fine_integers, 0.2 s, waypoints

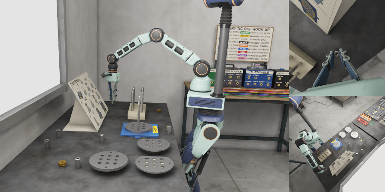R 640 6 923, 0 0 -100, 96 -30 0, 21. Base. Camera 4 1666 1360, 23 -95 -23, -97 -24 4
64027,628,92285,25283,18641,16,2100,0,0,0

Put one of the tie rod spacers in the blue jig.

62613,3167,96085,25276,18651,-18,0,-1,0,0
